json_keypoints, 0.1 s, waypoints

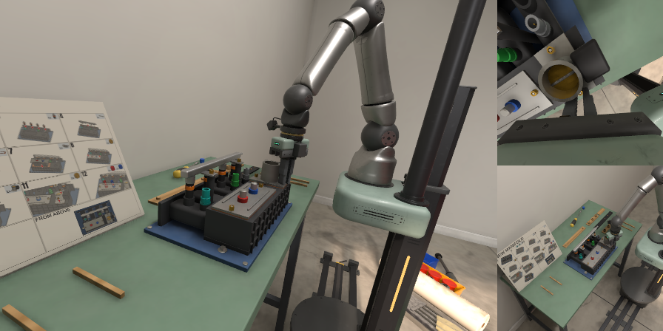R 280 296 104, 0 0 -100, -45 -89 0, 10. Base. Camera 136 960 311, 35 -90 -26, -91 -39 12
{"arm": {"points": [279.7, 296.1, 224.5, 286.7, 309.5, 104.5, 273.4, 282.9, 104.5]}, "base": [0.0, 0.0, 0.000]}

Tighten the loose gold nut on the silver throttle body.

{"arm": {"points": [279.3, 294.7, 222.6, 288.6, 312.4, 102.6, 270.7, 276.9, 102.6]}, "base": [0.0, -0.4, 0.000]}
